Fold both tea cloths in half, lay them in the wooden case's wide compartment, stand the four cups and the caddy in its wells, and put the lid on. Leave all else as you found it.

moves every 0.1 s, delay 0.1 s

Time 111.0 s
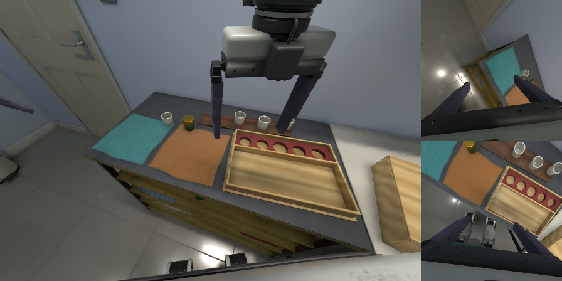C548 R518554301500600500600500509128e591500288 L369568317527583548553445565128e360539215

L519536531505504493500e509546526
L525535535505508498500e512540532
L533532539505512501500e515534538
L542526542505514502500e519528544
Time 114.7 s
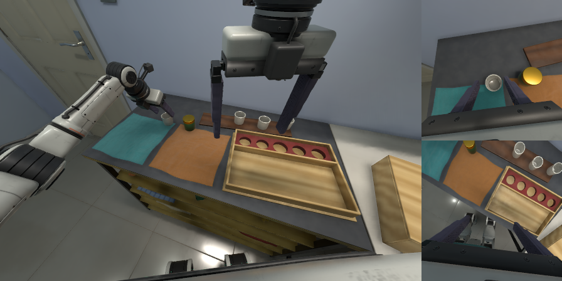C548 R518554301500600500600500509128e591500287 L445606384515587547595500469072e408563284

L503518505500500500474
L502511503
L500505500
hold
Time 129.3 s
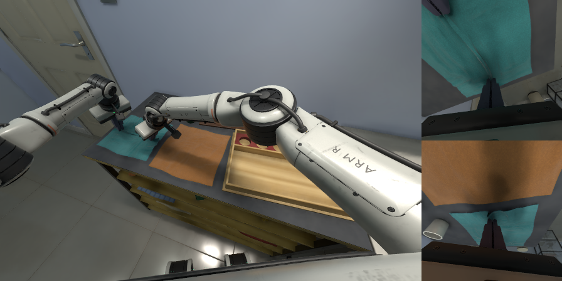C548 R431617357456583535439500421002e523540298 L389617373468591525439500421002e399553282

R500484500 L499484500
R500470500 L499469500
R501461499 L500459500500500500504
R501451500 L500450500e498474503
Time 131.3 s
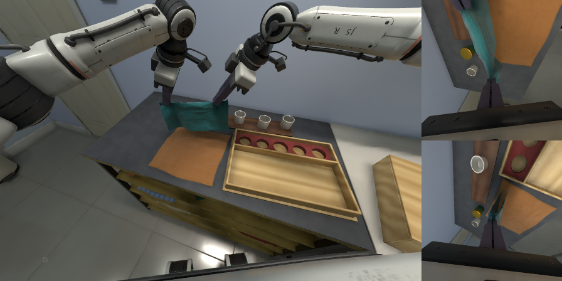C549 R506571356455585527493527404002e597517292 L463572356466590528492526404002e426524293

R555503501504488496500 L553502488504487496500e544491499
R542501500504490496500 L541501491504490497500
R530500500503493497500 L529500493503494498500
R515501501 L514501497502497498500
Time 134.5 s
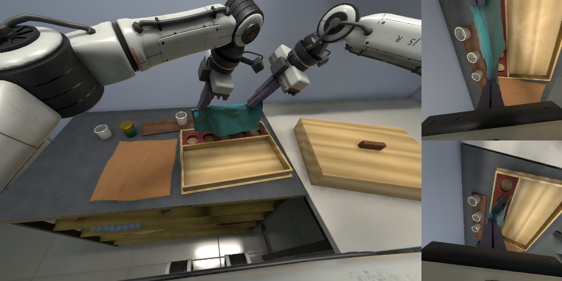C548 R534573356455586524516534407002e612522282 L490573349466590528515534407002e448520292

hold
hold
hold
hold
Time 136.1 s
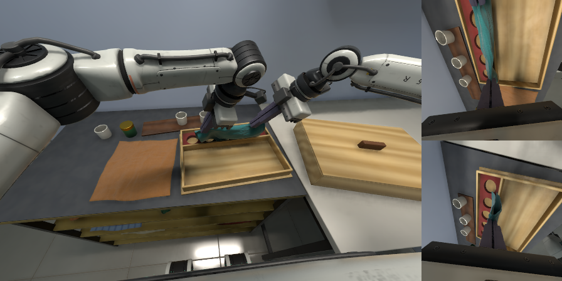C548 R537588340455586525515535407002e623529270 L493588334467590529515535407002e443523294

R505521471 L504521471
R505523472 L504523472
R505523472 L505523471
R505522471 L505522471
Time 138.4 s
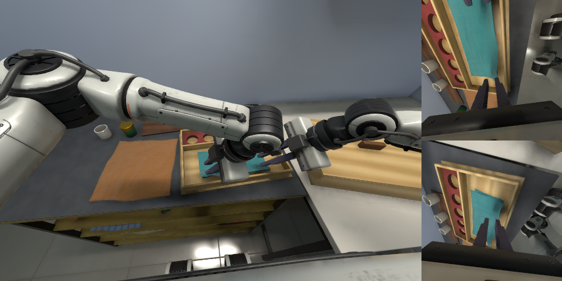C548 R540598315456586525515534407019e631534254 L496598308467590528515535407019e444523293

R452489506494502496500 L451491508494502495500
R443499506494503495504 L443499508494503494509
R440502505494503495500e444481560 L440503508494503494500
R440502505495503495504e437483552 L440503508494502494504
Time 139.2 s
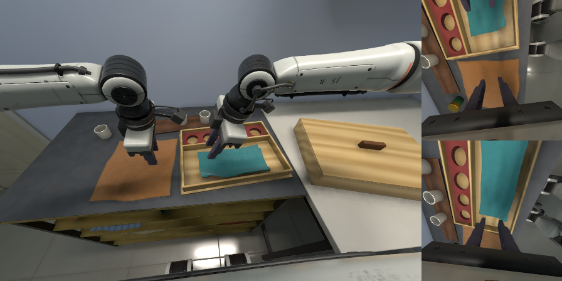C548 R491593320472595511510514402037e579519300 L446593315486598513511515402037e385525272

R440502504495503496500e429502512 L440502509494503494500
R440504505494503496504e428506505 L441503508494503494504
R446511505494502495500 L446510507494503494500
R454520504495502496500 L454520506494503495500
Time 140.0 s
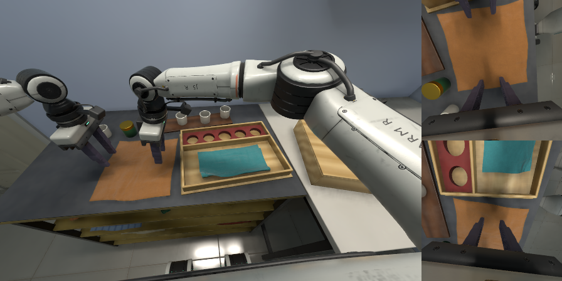C548 R451609323483599498505499400045e533532301 L406609320500600499505499400045e370535255

R500515501 L500515500
L500504500501500500500
hold
hold
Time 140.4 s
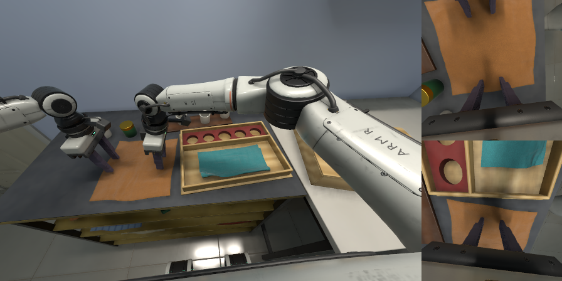C548 R451614323483599499505500400045e533534301 L406615320500600500505500400045e370536255

R500504501 L500504501
R500509502 L500509501
R500510502 L500510501
R500509501 L500509501
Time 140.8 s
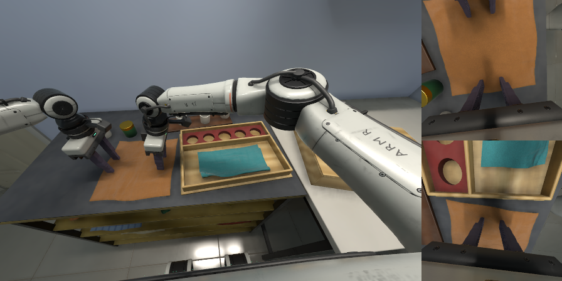C548 R451616323483599499505500400045e533535301 L406617321500600500505500400045e370537256

R500506500 L500505501
hold
L500503500500500500497
L500502500500500500496
L500502500500500500509
hold
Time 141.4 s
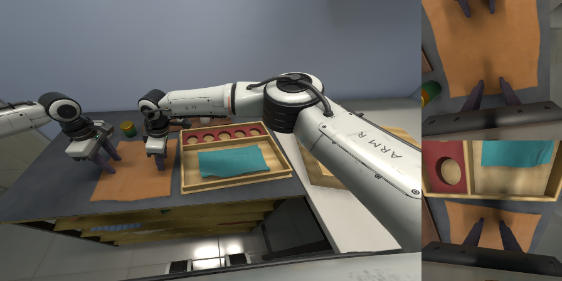C548 R451618324483598499505500400045e533536301 L406619321500600500505500400045e371537256

hold
hold
hold
hold
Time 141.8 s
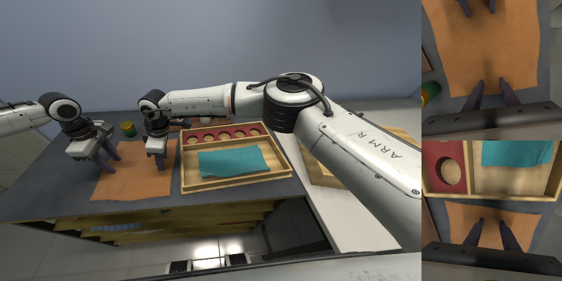C548 R451618324483598499505500400045e533536301 L406619321500600500505500400044e371537256

hold
R499503500500499500494 L499504500500500500494
hold
L499505500
hold
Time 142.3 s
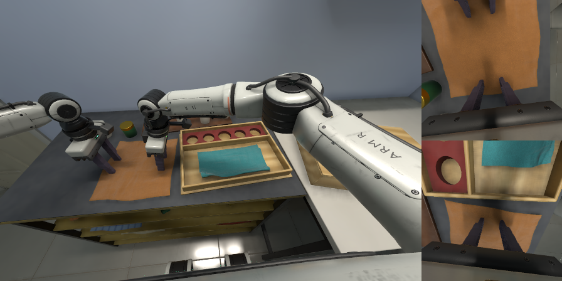C548 R451618324483598499506500400045e532537301 L406619321500600500505500400044e371538256

L499505500500500500494
R499503500500500500494
L499505500500500500494
R499503500500500500494
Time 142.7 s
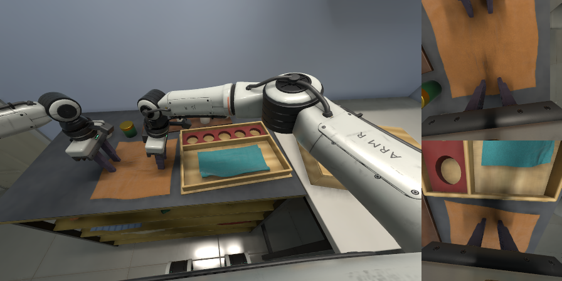C548 R451618324483598499506500400033e532537301 L406619321500600500505500400028e371538256

L499505500500500500494
R500503501500500500494
L499505500500500500494
R500503501500500500494
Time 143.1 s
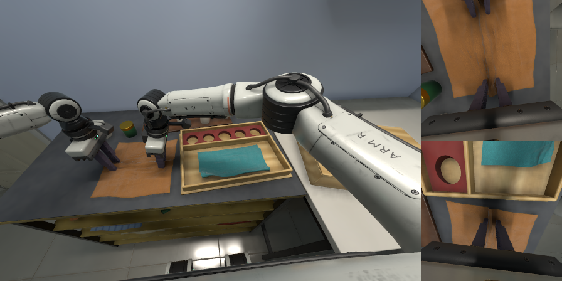C548 R451618324483598499506500400022e532537301 L406619321500600500505500400017e371538256

L499505500500500500494
R500503500500500499494
L499505500500500500496
R500503501500500500497
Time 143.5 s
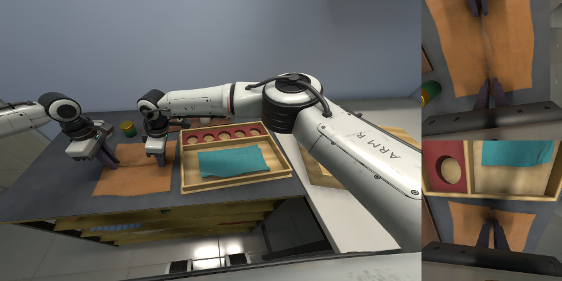C548 R451618324483599499506500400011e532537301 L406619321500600500505500400007e371538256

L499505500500500500497
R500503501500500500497
L499505499499500500497
hold
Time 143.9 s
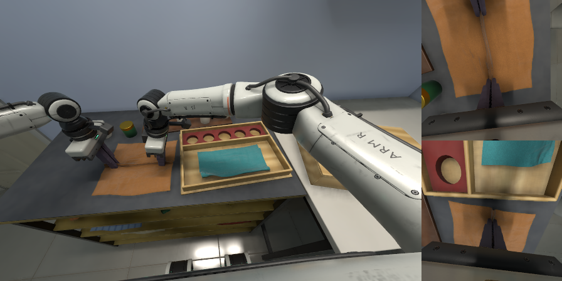C548 R451618324483598499506500400002e532537301 L406619322500600500505500400002e371538256

R500502500 L499503499
R500494500 L499495499500500500504
R500484500 L499485499
R500473500 L500472500
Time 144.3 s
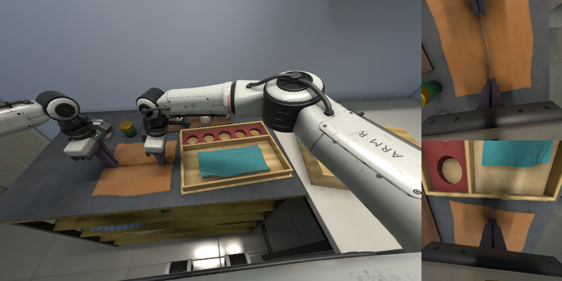C548 R451615323483599499506500400002e533534301 L406616321500600500505500400002e370537255

R500465500 L500463500
R501455500 L500455500e500482498
R501447501 L500447501
R504444501 L503443501
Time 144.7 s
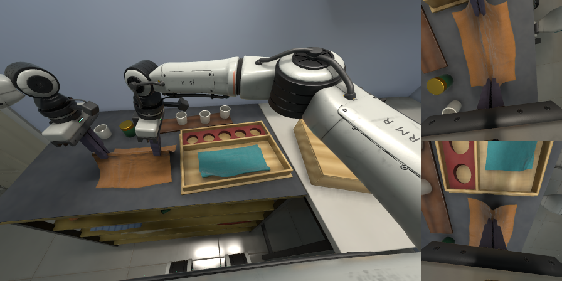C548 R451595324483598500506501400002e534524301 L406595321500600501505501400002e370529254

R509445503 L509445503
R522454509501500499500 L522454508501499501500
R536465514504499499500 L535465512504498501500
R546480518506499499500 L546480516506498501500e518484521
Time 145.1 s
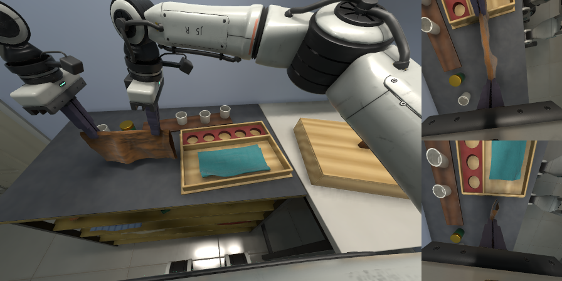C548 R460574327483599502506503400002e542514300 L415575324499600503506503400002e375522260

R550492521506498498500 L551492518506498501500
R552499522506498498500 L552499519506498500500
R552501521506499498500 L552501519507498500500
R552501521506499498500e544496496 L552501518507498500500e529493525
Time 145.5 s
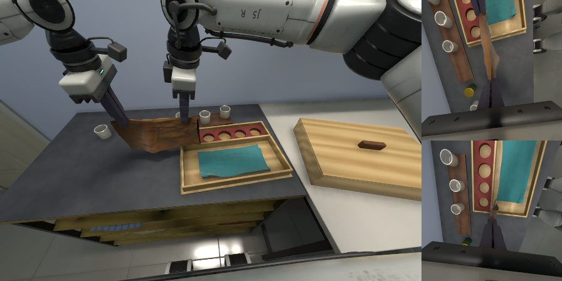C548 R480572335485598511508512401002e558512301 L435573331498599511509511401002e383519269

R553501521506498498500 L553501518507498500500e532492524
R552501521506498498500 L553501518507498500500e536493524
R552501521506499498500 L552500519507499501500e538495522
R552501521506499498500 L552500518507499500500e541496521
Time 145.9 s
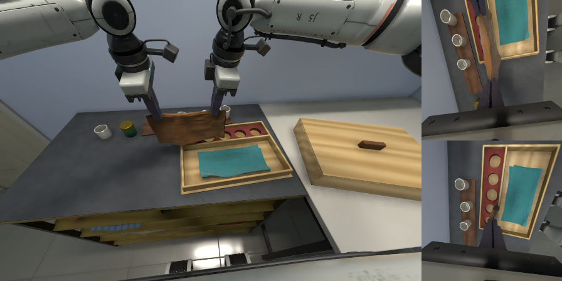C548 R504573344486597520511521403002e578511298 L459573339496598521512521403002e398516280

R552501521507498498500 L552501518507498500500e543498519
R550500521507498498500 L550501518506498500500e545497516
R547501519506499498500 L547500517506499500500
R537501515504500499500 L537499514506499500500
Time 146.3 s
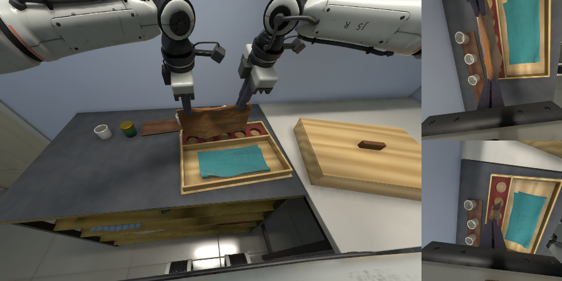C548 R526573354488595529514531406002e595514292 L482573347495595529514530406002e418514289

R525500510503500499500 L525500509504499500500
R513499505 L512500505
L503500502501500500500
hold
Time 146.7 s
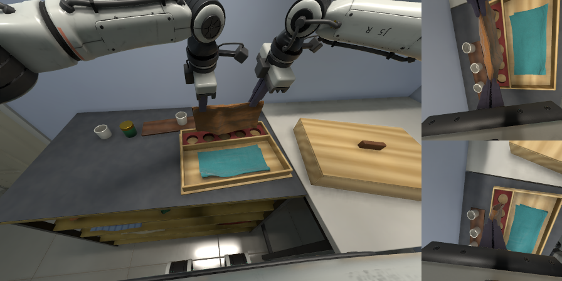C548 R536573357489594533515534407002e602516288 L491573350495594534515534407002e429514291

R499500500
L499500500
hold
L499500500
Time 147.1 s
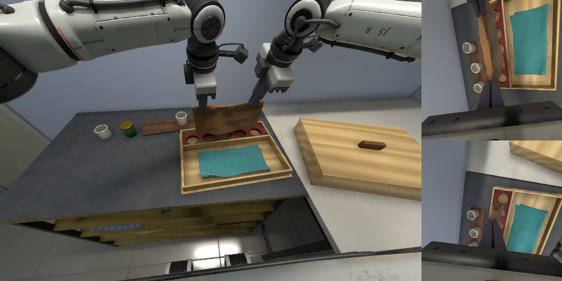C548 R536573357489594533515534407002e602516288 L491573350495594534515535407002e429514291

hold
hold
hold
hold
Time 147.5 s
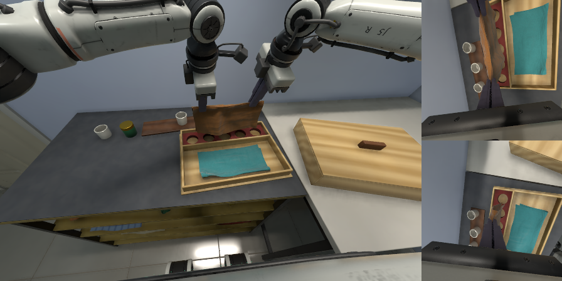C548 R536573357489594533515534407002e602516288 L491573350495594534515534407002e429514291

hold
hold
hold
R501511501 L499511501
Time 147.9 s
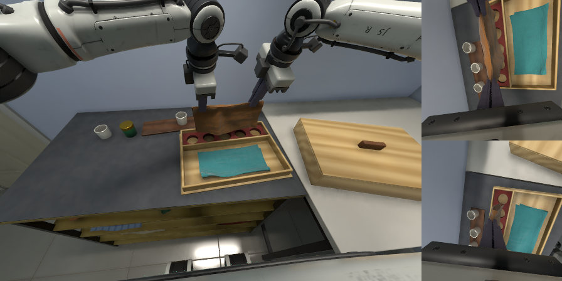C548 R536573357489594532515534407002e602516288 L491573350495594534515534407002e429514291

R501522501 L499522500
R503528494 L501528494
R505526485 L502526485e495507501
R506518475 L504519475e493501499
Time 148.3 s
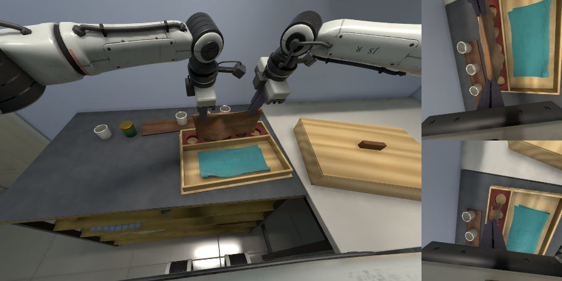C548 R537584354489594533515534407002e605520287 L492584347495594534515535407002e427519292

R506512468 L504511469
R506510467 L504509466
R506512467500500500500e517503485 L505512467
R506517469e514504487 L504517469
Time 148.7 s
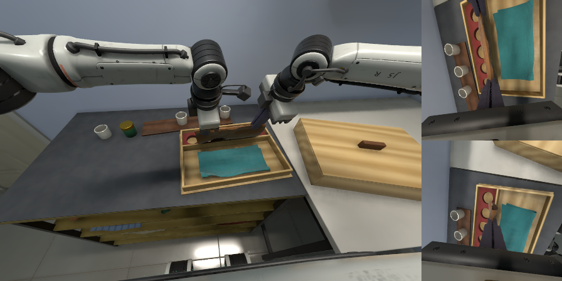C548 R539589342489594533515534407002e611522283 L494589335495594535515535408002e425519292

R506520471e513506488 L504520471
R506522472 L504521472
R505522472 L504522472
R506522472 L504522472
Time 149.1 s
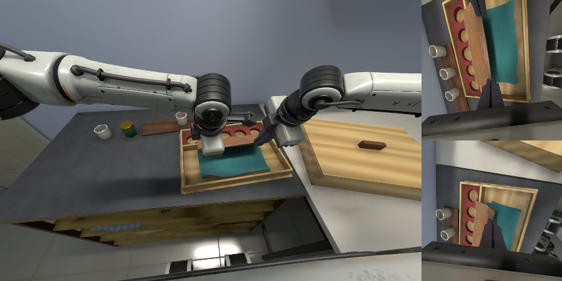C548 R541597329488594533515535407002e617524277 L496597322495594535515535407002e425521292

R506522473 L504522472
R505521478 L503521477e508506502
R503520484 L502520484
R502519492 L501519493
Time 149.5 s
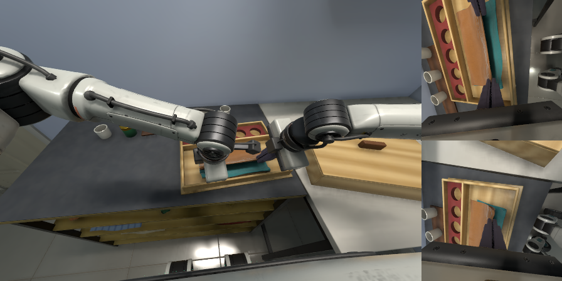C548 R542608317488594533515534407002e621530273 L497608310495594534515535407002e428525293

R502517499500500500517 L500517499500500500517
R501511502 L499511501
R501505501 L500504501
hold
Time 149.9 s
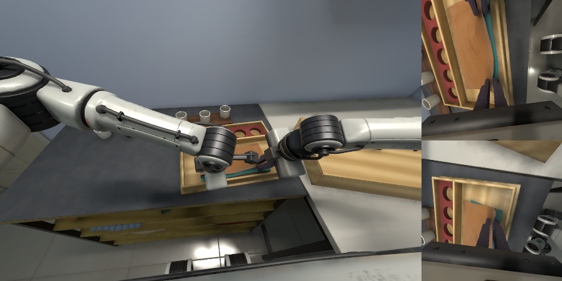C548 R543613317488594533515534407019e621532273 L497613310495594534515535407019e429528294

R500500500
L500500500
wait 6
L501500500
hold
hold
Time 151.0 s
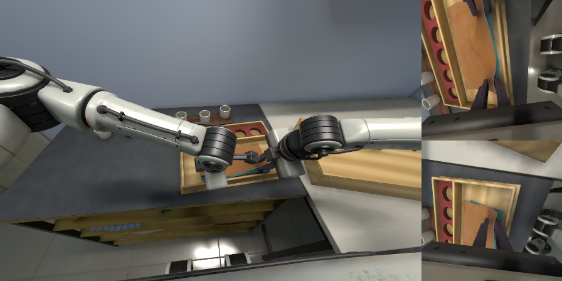C548 R543613317488594533515534407019e621532274 L497613310495594534515535407019e429528294

hold
R501488496e501491497 L500488497
R501474493e504487493 L501475494
R500462496 L500462496
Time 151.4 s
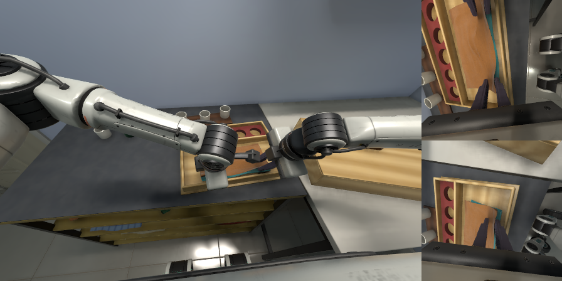C549 R543609316488594533515534407019e621531273 L498609309495594534515535407019e429527293

R499458502 L498457501
R497465511500498499500 L495464510499499500500
R494477518500496497507 L491477518500496498509
R493488521502490494500 L488488524501491494500
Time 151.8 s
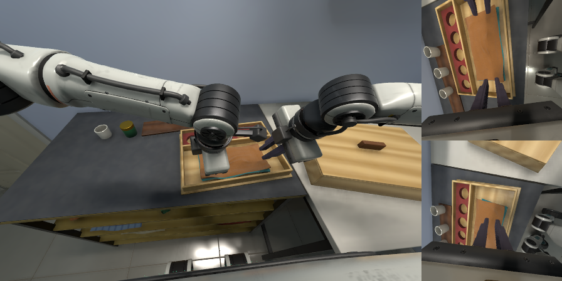C548 R542593319489594533517535408019e621525271 L496593311495594534516534407019e426519292

R492495524504483492515 L486495530501486490518
R489498535504478489500e479491521 L481498541501482487500e470507494
R485499546505476488508e471490527 L476499551501480486509
R482500551506475487500e469493527 L472500556502480486500
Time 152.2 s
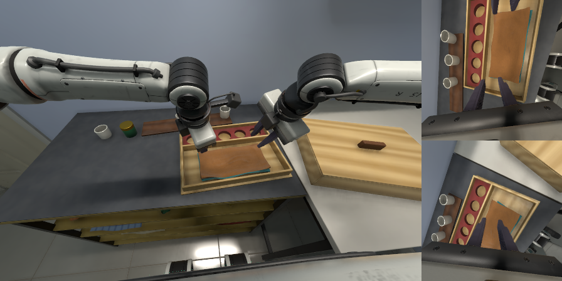C548 R538591332492593535546534418042e614521280 L489591327502594535543531415045e415520290

R483500552506474487508e468496525 L472500556502480486509
R483499553506474487500e467497523 L473499556502479486500
R482499553506474487508 L473499557502479486509
R482500553506474487500 L473499556502480486500
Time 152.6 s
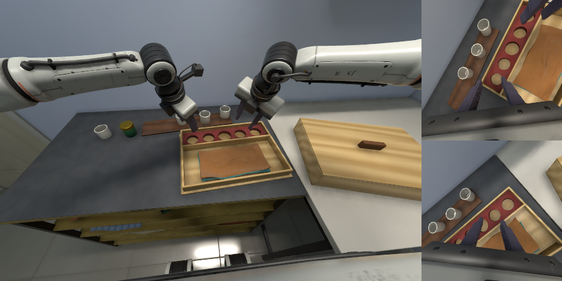C548 R530591355496592540580527446058e600519291 L477591352511592538573519434063e406526287

R482500553506474487508 L475499553503481486507
R482499552506474487500 L480500542503482488500
R483499549506475488505 L486502531502485490500
R487500538506478490500 L491508525501491493500
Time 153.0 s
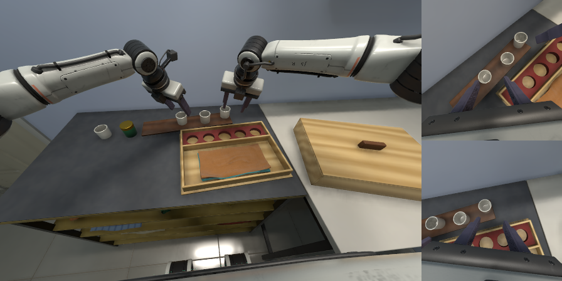C548 R522590378498589545598511483071e583521299 L466591373517588544591504458071e405532287

R492502527505482491500 L494515522501496497500e510508505
R494509523503488494500 L498520516e509508504
R494516522502494498500 L500521510501499500500
R495521517 L500514505
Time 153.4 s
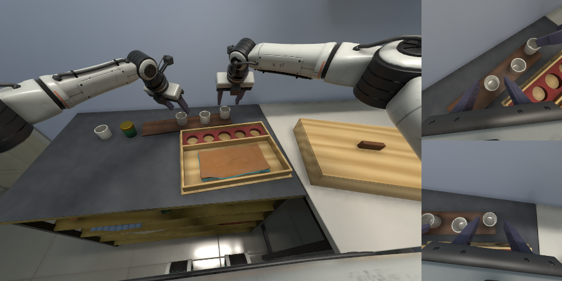C548 R518593391496587548600500507071e573525303 L464598382518587546593500463071e408537289

R497520511501500500500 L500503502
R500513505
hold
hold
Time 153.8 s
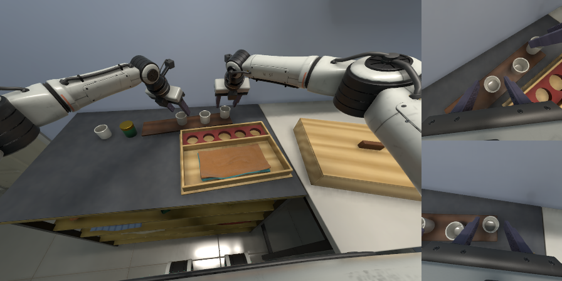C548 R517600395496587549600500508071e568530305 L464600383518587546593500464071e410538289

R500500500
R500501500 L500502500
R499509502 L500509502
R498517503 L500517503
